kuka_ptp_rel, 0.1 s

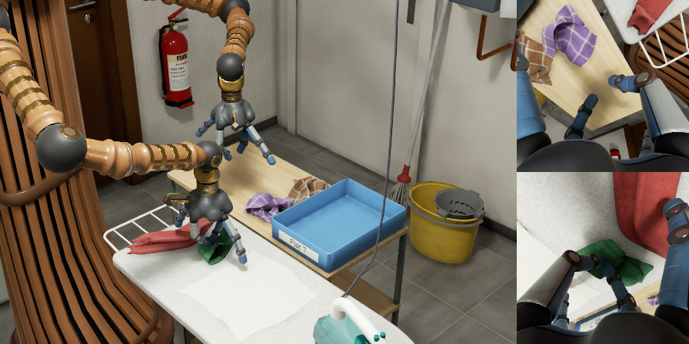R joints 29 70 -114 95 68 -69 -6, 588 -49 919, -4 1 -100, 18 98 0, 0, tips 0 -8 175, 123 0 173, 0 6 174, -123 0 173. L joints 66 68 -110 126 60 -89 146, 496 242 1038, 0 0 -100, -15 -99 0, 34, tips 0 27 179, 146 0 157, 0 -27 179, -146 0 158. Torso joints 559. Base. Camera 1538 -1377 2124, -44 74 -52, 87 50 -2

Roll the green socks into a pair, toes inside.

R: PTP_REL {A1 -3.27, A2 0.78, A3 -0.48, A4 -2.26, A5 1.53, A6 -2.52, A7 0.84}
R: GRIP(0.1)
R: SET_thumb({thumb_x 0.0, thumb_y -1.1, thumb_z 1.3})
R: SET_index({index_x -1.5, index_y 0.0, index_z 1.4})
R: SET_middle({middle_x 0.0, middle_y 1.1, middle_z 1.1})
L: PTP_REL {A1 0.02, A2 -0.03, A3 -0.07, A4 -0.04, A5 -0.06, A6 0.05, A7 -0.03}
L: GRIP(34.2)
